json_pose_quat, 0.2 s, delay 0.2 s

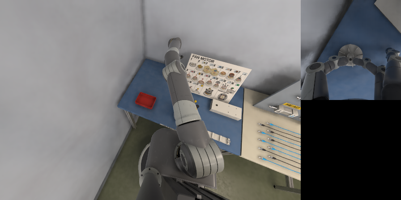R 803 156 22, 0 0 -100, -91 -40 0, 12, tips 0 -19 158, 30 107 171, 0 15 160, -30 106 171. Base. Camera 3 170 873, 46 10 -88, 21 -98 0
{"arm": {"position": [0.803, 0.156, 0.022], "rotation": [0.001, 0.838, -0.546, 0.000], "gripper": 0.012, "thumb": [0.000, -0.019, 0.158], "index": [0.030, 0.107, 0.171], "middle": [0.000, 0.015, 0.160], "ring": [-0.030, 0.106, 0.171]}, "base": [0.000, 0.000, 0.000]}

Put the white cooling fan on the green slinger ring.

{"arm": {"position": [0.791, 0.155, 0.065], "gripper": 0.000, "thumb": [0.000, -0.015, 0.156], "index": [0.030, 0.097, 0.175], "middle": [0.000, 0.008, 0.156], "ring": [-0.030, 0.096, 0.175]}}
